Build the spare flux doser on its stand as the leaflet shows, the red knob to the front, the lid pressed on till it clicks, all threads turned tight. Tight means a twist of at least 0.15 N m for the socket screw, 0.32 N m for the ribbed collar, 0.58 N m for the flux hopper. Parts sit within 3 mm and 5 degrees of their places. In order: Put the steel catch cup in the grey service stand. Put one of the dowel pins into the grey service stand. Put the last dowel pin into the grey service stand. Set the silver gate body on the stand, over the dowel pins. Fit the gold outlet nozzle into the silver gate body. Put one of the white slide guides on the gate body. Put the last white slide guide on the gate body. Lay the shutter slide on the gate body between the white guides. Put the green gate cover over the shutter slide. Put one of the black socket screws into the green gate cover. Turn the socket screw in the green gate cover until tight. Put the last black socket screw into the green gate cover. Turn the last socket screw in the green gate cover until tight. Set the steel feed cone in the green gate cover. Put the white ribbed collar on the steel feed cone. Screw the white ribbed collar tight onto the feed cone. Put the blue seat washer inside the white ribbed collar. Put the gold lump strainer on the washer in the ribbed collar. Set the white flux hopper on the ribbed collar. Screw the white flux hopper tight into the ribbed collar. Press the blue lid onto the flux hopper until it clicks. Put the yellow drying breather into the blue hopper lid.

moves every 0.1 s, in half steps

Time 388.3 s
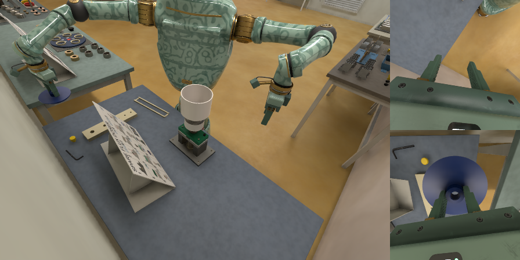C547 R344647436500600501415499553035e371574500 L576622383500600501540499591056e626563436

B507507527
B511512544
B513516557
B514518562
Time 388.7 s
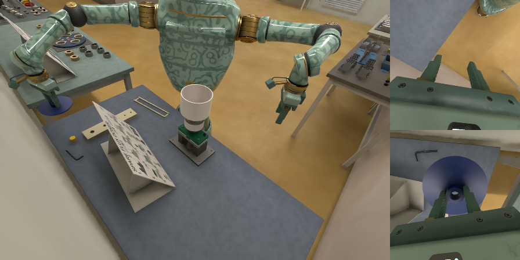C547 R357648413500600501410499543035e377574480 L594622386500600501530499595056e637563444

B514517562
B513514553
B509511539
B505506520
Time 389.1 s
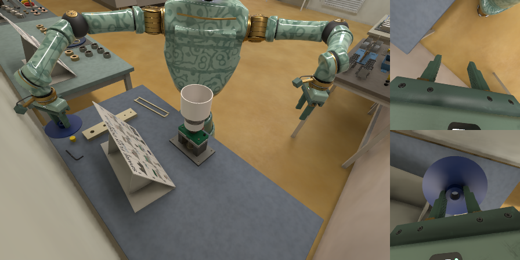C547 R378647385499600502404499529035e388574454 L617622393500600501515499599056e650563458

hold
hold
hold
hold
